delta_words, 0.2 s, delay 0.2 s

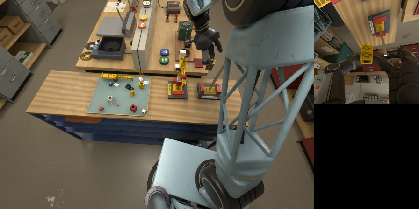R 288 514 554, 48 85 -21, 40 1 92, 28, tips 0 -27 175, 30 95 177, 0 24 177, -30 96 176. Base. Camera 1700, 0 87 49, 100 0 0

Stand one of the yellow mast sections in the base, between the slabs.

R right 101 down 5 away 44 tipaway 1 ccw 18 tipright 1 close 15t500514495i500500500m500479492r500500500 B500500500
